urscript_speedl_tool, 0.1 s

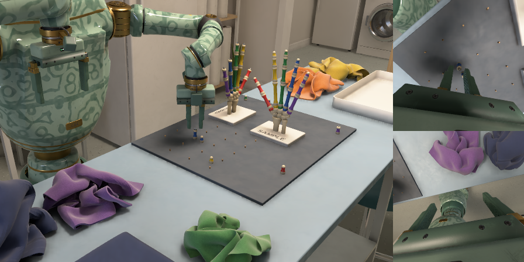R -309 351 946, 0 100 0, -66 0 -75, 110. L 7 532 1175, 0 100 -1, 100 0 8, 24. Base. Camera 1391, 1 43 90, 100 -2 0

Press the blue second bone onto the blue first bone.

speedl(in_tool([0.000, 0.000, 0.000, 0.00, 0.00, 0.00]), a=5) # right
rq_move(0) # right
speedl(in_tool([0.003, 0.004, 0.101, 0.00, 0.00, 0.00]), a=5) # left
rq_move(203) # left
set_base([0.000, 0.000, 0.00])
